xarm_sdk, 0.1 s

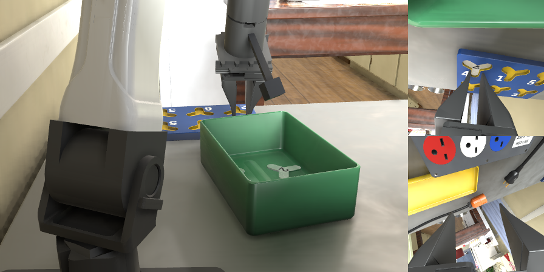R 322 -349 114, 50 43 -75, -30 90 31, 75. L 427 162 26, 36 5 -93, -7 100 3, 18. Camera -246 215 267, 93 0 -38, 0 -100 -1
right.set_servo_cartesian([322.0, -349.5, 114.5, 157.7, 35.5, -175.0])
right.set_gripper_position(850)
left.set_servo_cartesian([426.8, 161.5, 25.8, 178.2, 21.5, -176.8])
left.set_gripper_position(203)

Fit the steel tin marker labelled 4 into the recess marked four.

left.set_servo_cartesian([426.8, 161.6, 25.8, 178.3, 21.5, -176.9])
left.set_gripper_position(293)
